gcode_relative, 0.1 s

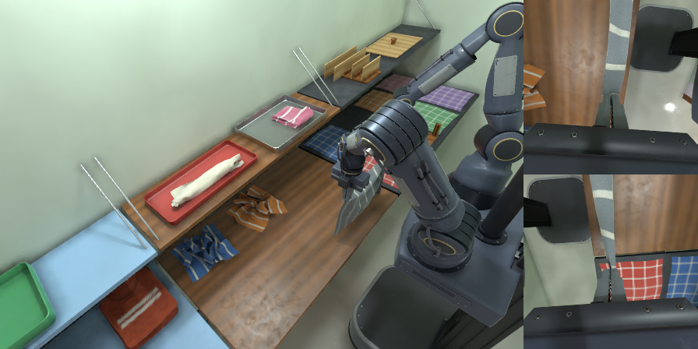R 360 -162 251, 0 0 -100, 100 2 0, 2. L 357 148 252, 0 0 -100, -100 -1 0, 2. Base. Camera 45 778 1013, 56 -47 -69, -71 -70 -10

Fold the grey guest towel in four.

T1 G91 G1 X0.0 Y0.0 Z0.0 A0.0 B0.0 C0.0 S0.0
T2 G91 G1 X0.0 Y0.0 Z0.0 A0.0 B0.0 C0.0 S1.5
